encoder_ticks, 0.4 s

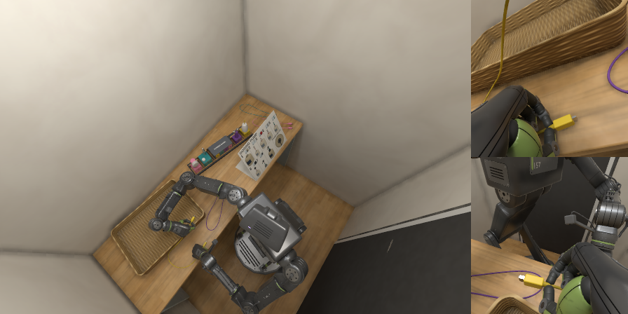R joints 69 61 -66 90 126 -112 -58, 333 -307 157, -51 -14 -85, -30 95 2, 0, tips 18 37 106, 19 51 107, 7 45 63, -10 42 56, -22 42 51. L joints 54 4 -79 91 47 -59 25, 378 -181 -3, -11 -9 -99, -49 87 -2, 0, tips 17 -38 105, 19 -52 107, 7 -45 63, -10 -42 56, -22 -42 51. Torso joints 447. Base. Camera 185 79 1449, -22 -40 -89, -80 60 -7
2834,2737,1295,3071,3487,773,1388,0,18,37,106,19,51,107,7,45,63,-10,42,56,-22,42,51,2663,2095,1149,3086,2578,1377,2330,0,17,-38,105,19,-52,107,7,-45,63,-10,-42,56,-22,-42,51,447,0,0,2048

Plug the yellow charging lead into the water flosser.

2836,2735,1295,3072,3489,768,1387,0,20,50,98,22,38,99,7,45,63,-10,42,57,-21,42,51,2665,2094,1151,3087,2579,1375,2331,0,20,-51,98,22,-39,99,7,-45,63,-11,-42,56,-22,-42,51,447,0,0,2048
